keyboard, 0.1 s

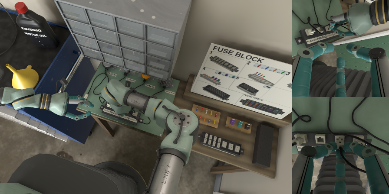R -105 872 303, 5 100 6, 67 1 -74, 4, tips 0 -15 146, 11 7 146, -1 1 146. L -248 770 280, 87 50 3, 50 -87 1, 29, tips 0 23 146, 20 -11 146, -20 -11 147. Base. Camera 1721, -1 92 39, 100 1 0

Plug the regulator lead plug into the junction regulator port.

R> f3 x1
